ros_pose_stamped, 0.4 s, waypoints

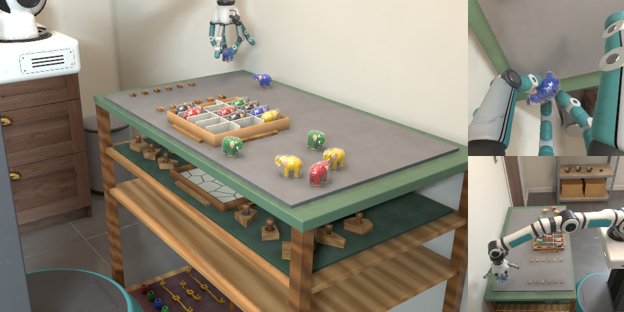R 788 205 106, 4 1 -100, -35 94 0, 30, tips 0 -23 147, 104 -33 137, 13 19 147, -13 19 147, -102 -33 138. Base. Camera -307 -1413 522, 53 76 -38, 82 -57 0
pose: {position: {x: 0.7878, y: 0.2054, z: 0.1056}, orientation: {x: -0.176, y: 0.984, z: 0.002, w: 0.019}}
gripper: {position: 0.0304}
thumb: {thumb_x: 0.0000, thumb_y: -0.0234, thumb_z: 0.1471}
index: {index_x: 0.1039, index_y: -0.0334, index_z: 0.1367}
middle: {middle_x: 0.0135, middle_y: 0.0188, middle_z: 0.1470}
ring: {ring_x: -0.0134, ring_y: 0.0187, ring_z: 0.1474}
little: {little_x: -0.1021, little_y: -0.0333, little_z: 0.1383}
base: {forward: 0.0000, left: 0.0000, turn_left: 0.000}

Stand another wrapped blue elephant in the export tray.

pose: {position: {x: 0.6935, y: 0.0963, z: 0.1060}, orientation: {x: -0.148, y: 0.989, z: 0.001, w: 0.016}}
gripper: {position: 0.0154}
thumb: {thumb_x: 0.0000, thumb_y: -0.0193, thumb_z: 0.1449}
index: {index_x: 0.1038, index_y: -0.0333, index_z: 0.1368}
middle: {middle_x: 0.0135, middle_y: 0.0158, middle_z: 0.1460}
ring: {ring_x: -0.0115, ring_y: 0.0150, ring_z: 0.1459}
little: {little_x: -0.1064, little_y: -0.0346, little_z: 0.1343}
base: {forward: 0.0000, left: -0.0001, turn_left: 0.000}
